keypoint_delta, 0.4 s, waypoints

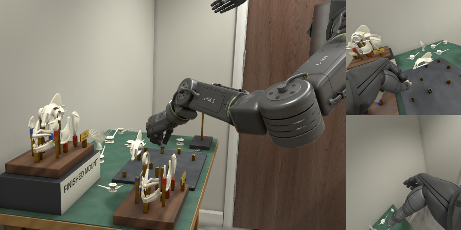R 168 -74 1533, -79 52 -31, -30 11 95, 81, tips 13 -10 103, 18 89 104, 3 90 105, -11 90 102, -24 88 86. L -20 308 1035, 9 87 49, 98 0 -19, 0, tips 12 -31 105, 20 -41 105, 5 -44 106, -8 -34 51, -18 -33 46. Base. Camera 424, 1 22 97, 100 -3 0

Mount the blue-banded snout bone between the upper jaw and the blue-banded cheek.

R500500500500500501500500501 L473451398497501501497500500t501491497i499500499m500504498r500500500l500500500 B500500500
